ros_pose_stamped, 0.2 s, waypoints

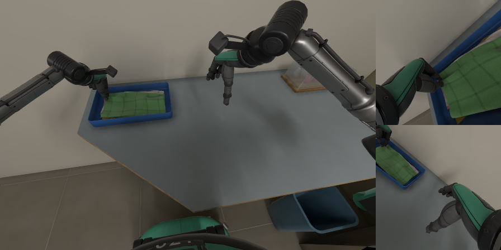R 476 -160 180, -1 8 -100, 99 16 0, 96, tips 15 -12 123, 21 104 125, 4 106 125, -13 106 122, -28 104 102. L 644 241 46, 0 7 -100, -100 3 0, 0, tips 15 -39 125, 16 -53 126, 6 -45 63, -10 -43 56, -22 -42 51. Base. Head -9 46. Camera 131 -12 471, 60 -10 -80, -15 -99 2
right_pose: {position: {x: 0.4763, y: -0.1597, z: 0.1799}, orientation: {x: -0.649, y: -0.759, z: -0.027, w: 0.029}}
right_gripper: {position: 0.0960}
right_thumb: {thumb_x: 0.0148, thumb_y: -0.0123, thumb_z: 0.1227}
right_index: {index_x: 0.0209, index_y: 0.1042, index_z: 0.1247}
right_middle: {middle_x: 0.0038, middle_y: 0.1063, middle_z: 0.1254}
right_ring: {ring_x: -0.0127, ring_y: 0.1064, ring_z: 0.1219}
right_little: {little_x: -0.0282, little_y: 0.1043, little_z: 0.1023}
left_pose: {position: {x: 0.6436, y: 0.2410, z: 0.0456}, orientation: {x: -0.697, y: 0.716, z: 0.023, w: 0.024}}
left_gripper: {position: 0.0000}
left_thumb: {thumb_x: 0.0148, thumb_y: -0.0391, thumb_z: 0.1254}
left_index: {index_x: 0.0163, index_y: -0.0527, index_z: 0.1260}
left_middle: {middle_x: 0.0063, middle_y: -0.0448, middle_z: 0.0630}
left_ring: {ring_x: -0.0100, ring_y: -0.0434, ring_z: 0.0557}
left_little: {little_x: -0.0219, little_y: -0.0417, little_z: 0.0506}
base: {forward: 0.0000, left: 0.0000, turn_left: 0.000}
head: {pan: -0.150, tilt: 0.801}

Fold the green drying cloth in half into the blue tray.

right_pose: {position: {x: 0.4761, y: -0.1599, z: 0.1801}, orientation: {x: -0.649, y: -0.759, z: -0.027, w: 0.029}}
right_thumb: {thumb_x: 0.0149, thumb_y: -0.0125, thumb_z: 0.1226}
right_index: {index_x: 0.0209, index_y: 0.1059, index_z: 0.1240}
right_middle: {middle_x: 0.0038, middle_y: 0.1062, middle_z: 0.1253}
right_ring: {ring_x: -0.0126, ring_y: 0.1066, ring_z: 0.1218}
right_little: {little_x: -0.0281, little_y: 0.1037, little_z: 0.1022}
left_pose: {position: {x: 0.6427, y: 0.2402, z: 0.0522}, orientation: {x: -0.697, y: 0.717, z: 0.023, w: 0.024}}
left_gripper: {position: 0.0004}
left_thumb: {thumb_x: 0.0160, thumb_y: -0.0546, thumb_z: 0.1203}
left_index: {index_x: 0.0186, index_y: -0.0377, index_z: 0.1212}
left_middle: {middle_x: 0.0064, middle_y: -0.0448, middle_z: 0.0628}
left_ring: {ring_x: -0.0102, ring_y: -0.0436, ring_z: 0.0555}
left_little: {little_x: -0.0214, little_y: -0.0413, little_z: 0.0513}
head: {pan: -0.153, tilt: 0.801}
